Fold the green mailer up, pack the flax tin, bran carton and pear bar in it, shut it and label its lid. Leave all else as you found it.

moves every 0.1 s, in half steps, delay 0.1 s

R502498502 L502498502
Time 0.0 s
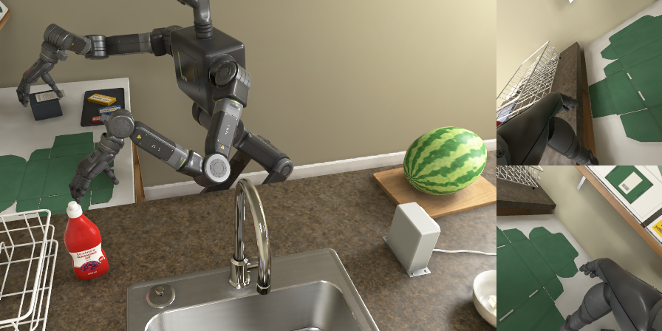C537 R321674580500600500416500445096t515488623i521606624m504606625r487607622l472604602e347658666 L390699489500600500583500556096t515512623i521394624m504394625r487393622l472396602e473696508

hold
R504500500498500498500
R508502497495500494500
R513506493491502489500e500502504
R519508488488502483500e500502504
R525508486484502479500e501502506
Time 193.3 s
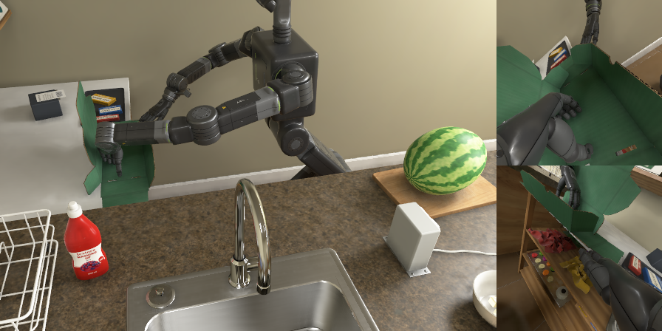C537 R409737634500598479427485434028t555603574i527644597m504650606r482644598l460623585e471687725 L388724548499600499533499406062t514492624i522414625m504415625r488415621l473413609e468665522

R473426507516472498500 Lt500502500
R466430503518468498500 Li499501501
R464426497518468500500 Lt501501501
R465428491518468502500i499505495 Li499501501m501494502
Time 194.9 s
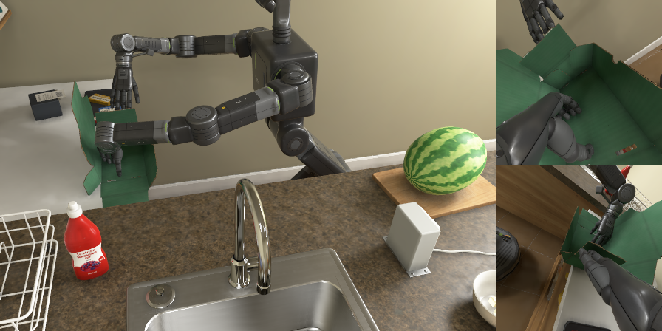C537 R387696620500598521501521402029t555603574i527645596m504650606r482645597l460623585e436664686 L387724548499600499533499406063t515493624i521417625m505413625r488415621l473413609e468665522

R523516528484526502500i500500499 Lm499503502
R528520538480536502500i500499500 Lt501494501i500500501m499504502
R530522537478538504500i500500499
R528526536480536504500i500501499 Lm499505502
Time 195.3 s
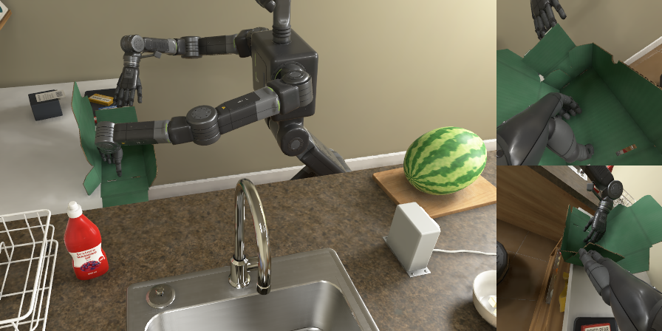C537 R391699625501599510483510402029t555603574i527644596m504650606r482645597l460623585e440669696 L387724549499600499533499406063t515493624i521417625m504413625r488415621l473413609e468665522

R526530536480536504500 Lt501493500i501499500m499505501
R520536538482536504500i501500500 Li501498500
R516540543484538506500i501499501 Lt502493500m499506501
R510544543487538507500 Lt502492500
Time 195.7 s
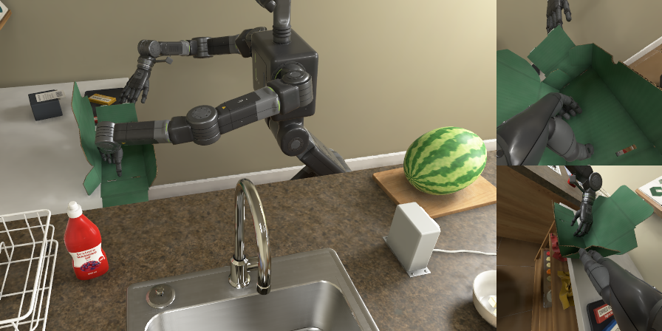C537 R396705632498600497459497409029t555603574i527644595m504650606r482645597l460623585e451674712 L387724549499600499533499406062t515492625i521417626m504414626r488415621l473413609e468665522

R506544540487538507500 Li500498500
R501534530487538507500i500500501 Lm500506501
R494522519489538509500 Li500498500
R487508507491538509500 Lt502492499m500507500
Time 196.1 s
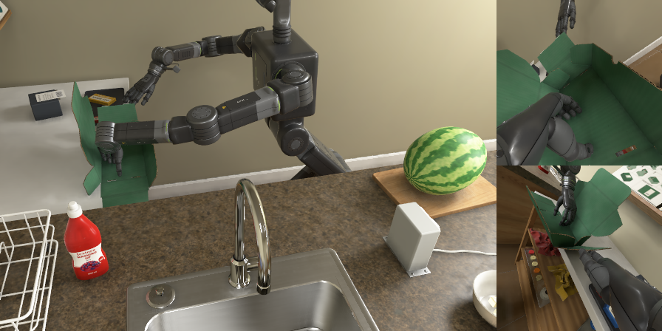C537 R397713639491599489437486424029t555603574i527644596m504650606r482645597l460623585e462677723 L387724549499600499533499406062t515491625i521416626m504414626r488415621l473413609e468665522

R482500500493540509500i500500499
R477494494493540509500i500501498
R477492490495540509500 Lm500508500
R475490490495540509500i500501498e490520479 Lt501496500
